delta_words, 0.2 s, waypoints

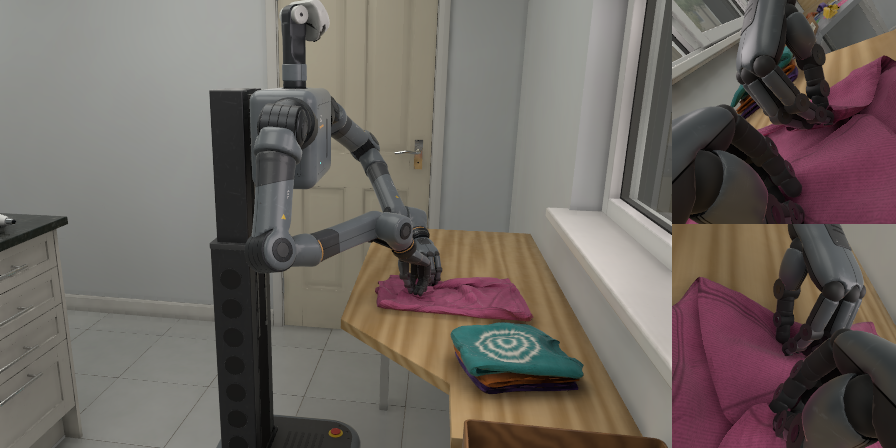R 206 581 1471, -2 100 -3, 69 4 73, 0, tips 17 50 119, 24 58 124, 6 57 124, -13 52 121. L 258 592 1562, 7 94 -35, -19 35 92, 4, tips 17 -37 123, 24 -57 125, 6 -57 125, -14 -58 121. Base. Camera 614, 0 26 97, 100 0 0

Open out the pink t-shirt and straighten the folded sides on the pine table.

R up 5 near 2 ccw 1t505525485i498479490m500488494r500501500 L down 3 away 1 tipaway 0 open 4t499505501i500499500m500500500r500500500 B500500500
